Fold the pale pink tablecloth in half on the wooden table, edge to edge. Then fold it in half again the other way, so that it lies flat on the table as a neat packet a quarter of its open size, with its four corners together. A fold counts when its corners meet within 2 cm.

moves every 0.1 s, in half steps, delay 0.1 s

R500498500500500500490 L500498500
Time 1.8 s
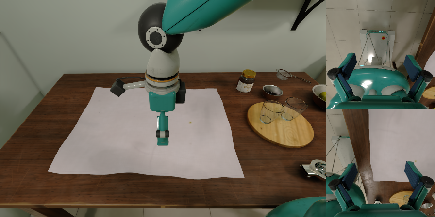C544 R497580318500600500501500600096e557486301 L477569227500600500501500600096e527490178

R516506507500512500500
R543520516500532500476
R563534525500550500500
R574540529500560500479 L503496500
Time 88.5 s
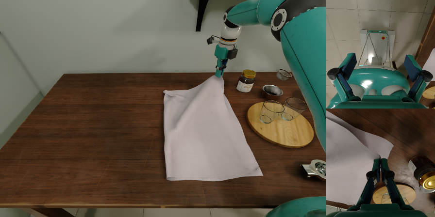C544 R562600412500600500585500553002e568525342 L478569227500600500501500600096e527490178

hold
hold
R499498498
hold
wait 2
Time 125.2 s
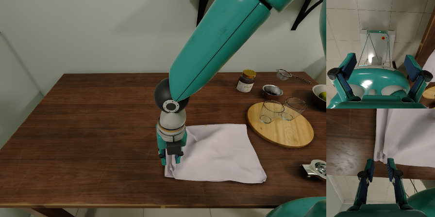C544 R502609313501600494600499507028e545494309 L477569227500600500501500600096e527490178

R507482557481548490500
R507486557483546489500
R506488560483546486500
R506490560484546484503
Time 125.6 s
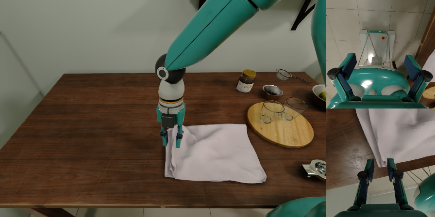C544 R504606326503598479595491472028e546497315 L477569227500600500501500600096e527490178

R506494560486546483500
R508498559484544482500
R508498559483544480500
R505500559485544479500
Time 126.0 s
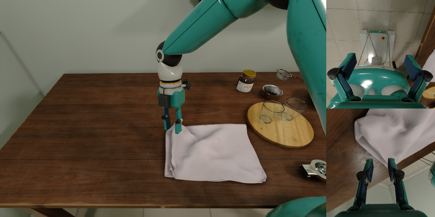C544 R505605339506594465578474443031e544505323 L477569227500600500501500600096e527490178

R505502559485542476500
R507504557485542473500
R505508556485542473500
R506512553487540472500
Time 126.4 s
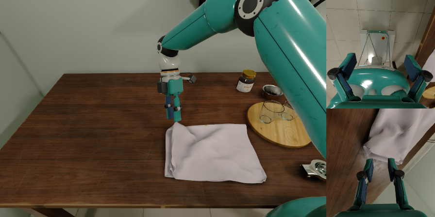C544 R506605352508587451549454426031e541519332 L477569227500600500501500600096e527490178

R506518547488536473500
R505520540489532475500
R504514523493520485500
R501504507
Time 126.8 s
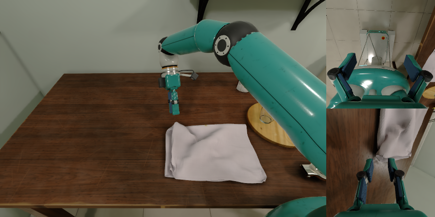C544 R508609363510580440516439422031e537539340 L477569227500600500501500600096e527490178

hold
hold
R498502494503484500500
R494506487504470502500
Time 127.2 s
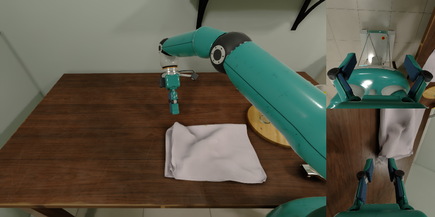C544 R508610364510579439513438422031e537542340 L477569227500600500501500600096e527490178

R491508484504466502500
R494508484503466500503
R494510484502464499500
R494510484500466500500
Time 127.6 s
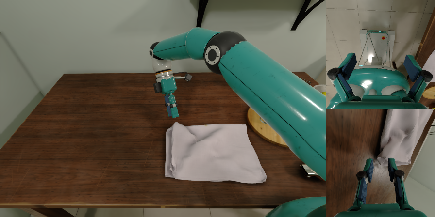C544 R506612361523580445532440426031e533541338 L477569227500600500501500600096e527490179

R499514480500468500500
R503520479499472498500
R506520482499482498500
R507518486500492500491
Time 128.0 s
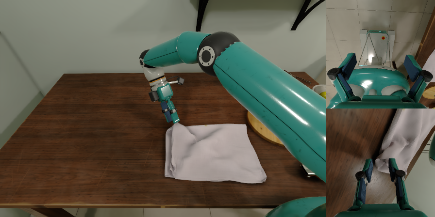C544 R506616357536580452548440436034e528540335 L477569227500600500501500600096e527490179

R506508495
R503502500500500500483
R500500503500500500500
R498500501500500500484
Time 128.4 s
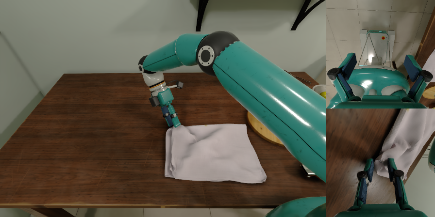C544 R507619355538580453550440438025e528540335 L477569227500600500501500600096e527490179

hold
R501498502500500500494
R500500503
hold
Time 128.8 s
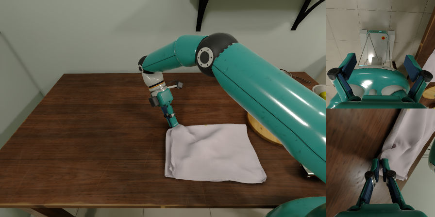C544 R506619355538580453550440438003e528541335 L477569227500600500501500600096e527490179

R498498501500500500495
R500498500501502502500
R498498501501514502500
R495498504503526503500
